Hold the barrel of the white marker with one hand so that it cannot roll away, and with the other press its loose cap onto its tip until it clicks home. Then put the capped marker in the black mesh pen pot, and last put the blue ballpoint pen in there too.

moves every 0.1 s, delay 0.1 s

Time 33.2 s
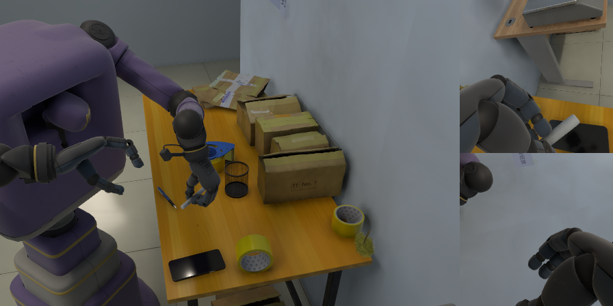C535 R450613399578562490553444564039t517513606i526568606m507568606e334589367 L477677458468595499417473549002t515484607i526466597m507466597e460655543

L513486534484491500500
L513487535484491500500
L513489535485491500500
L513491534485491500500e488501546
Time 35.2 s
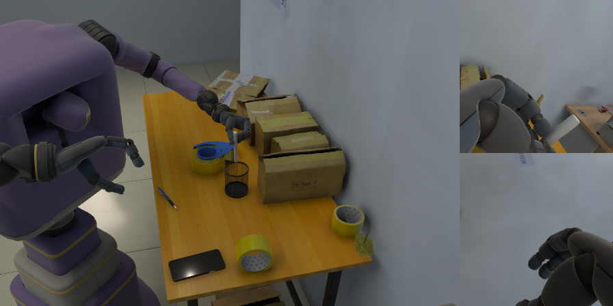C535 R451613400578562490553444564039t517513606i526568606m507568606e334589367 L504676522504535406400503497002t515484607i526466597m507466597e424651611

L499498500
hold
hold
hold
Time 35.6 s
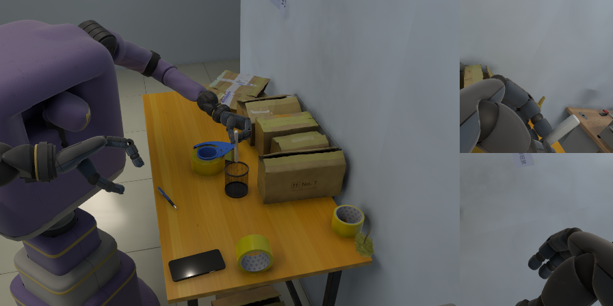C535 R451613400578562490553444564039t517513606i526568606m507568606e334589367 L504676522504534406400502496002t515484607i526466597m507466597e423651611

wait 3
L498511500499501499500
L498525502
L499532507
L498532506
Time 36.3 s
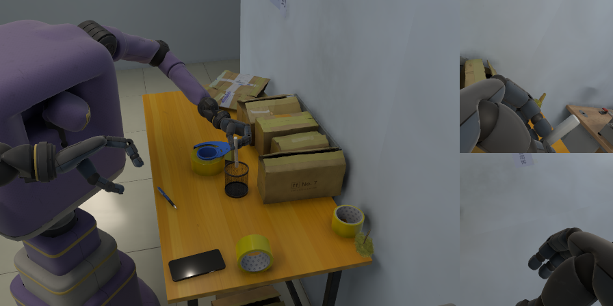C535 R451613400578562490553444564039t517513606i526568606m507568606e334589367 L504685524504534406400503497002t515484607i526466597m507466597e433641612

L497533505
L497533505501500501500
L498529504
L498524503
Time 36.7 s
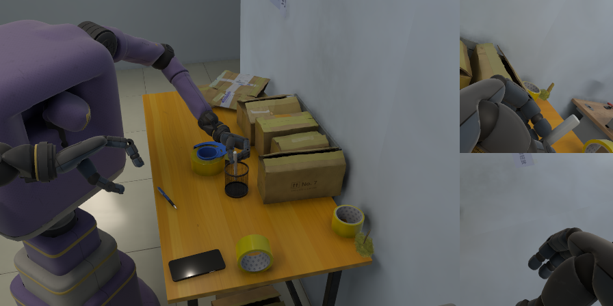C535 R451613400578562490553444564039t517513606i526568606m507568606e334589367 L503700526504534406400502497002t515484607i526466597m507466597e436645608

L498518502
L499512500
hold
L499500500
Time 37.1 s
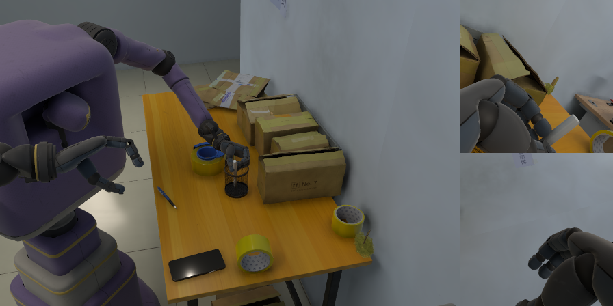C535 R451613400578562490553444564039t517513606i526568606m507568606e334589367 L503706527504534406400502497002t515484607i526466597m507466597e436649606

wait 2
Lt502483497i500499500m500500499
Lt500494500i500499500m500500499
Lt500501500m500499500
Lt499504499i500498500m500498500
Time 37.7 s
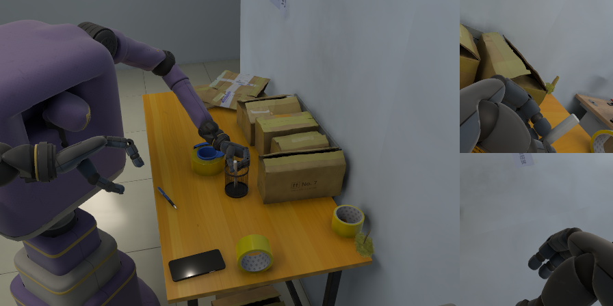C535 R451613400578562490553444564039t517513606i526568606m507568606e334589367 L503706527504534406400502497004t516483607i526464597m507464597e436649606

Lt500506499i500496501m500496501
Lt501509498i500480506m500482506
Lt501504499i500476508m500476508
Lt501499499i500478507m500481507
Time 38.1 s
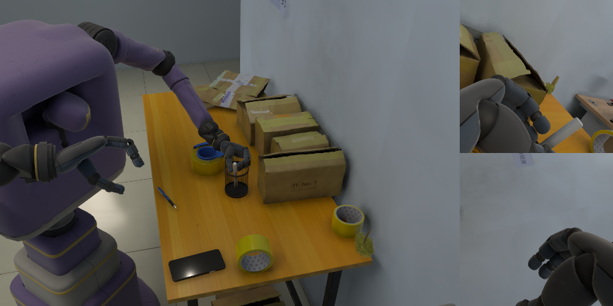C535 R451613400578562490553444564039t517513606i526568606m507568606e334589367 L503706527504534406400502497020t516490606i526454601m507454601e436649606

Lt501495500i500486504m500486504
Lt501495500
Li500496501m500496501
Lt500498500
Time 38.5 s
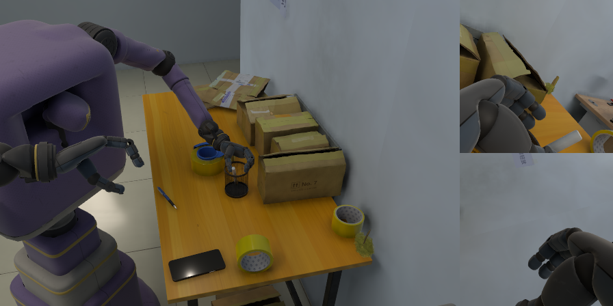C535 R451613400578562490553444564039t517513606i526568606m507568606e334589367 L503706527504534406400502497035t517487606i526436606m507436606e436649606

Lm500499500
L499496500i500499500m500499500
L499494500
L499493501
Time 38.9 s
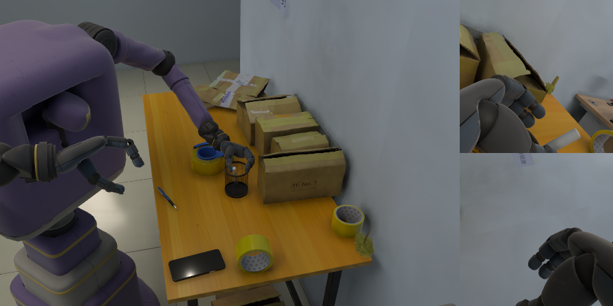C535 R451613400578562490553444564039t517513606i526568606m507568606e334589367 L503705527504534406400502497035t517486606i526435606m507435606e436648606

L499494501
L499496500
hold
hold
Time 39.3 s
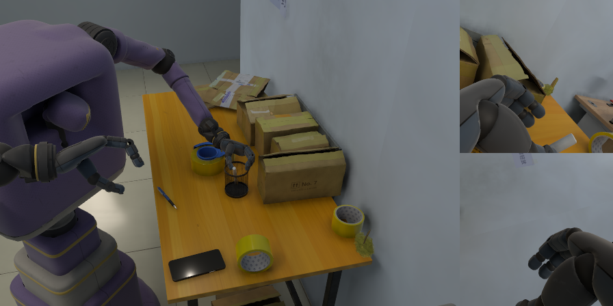C535 R451613400578562490553444564039t517513606i526568606m507568606e334589367 L503704527504534406400502497035t517486606i526435606m507435606e436647607

L499485507501505499500
L499472514503511499500
L499464517505514500500
L496463516507514501500
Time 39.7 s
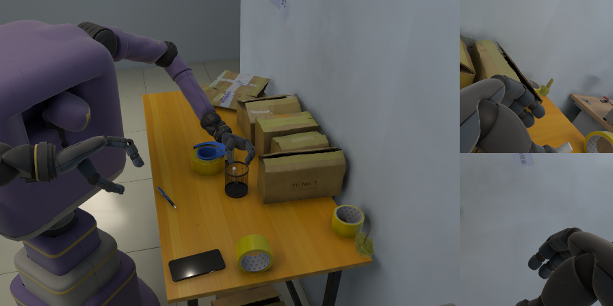C535 R451613400578562490553444564039t517513606i526568606m507568606e334589367 L503696531494537407400503507035t517486606i526434606m507434606e442633611

L488470508511511503500
L481481499514507505500
L477491492516503506500
L476496487516501506500
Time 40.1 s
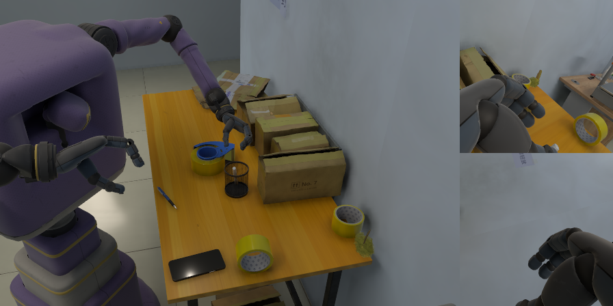C535 R451613400578562490553444564039t517513606i526568606m507568606e334589367 L497686533479552417402494521035t517486606i526434606m507434606e444615613

L477499486515500505500
L479501488513500505500
L478502490513499505500
L474504490514497505500
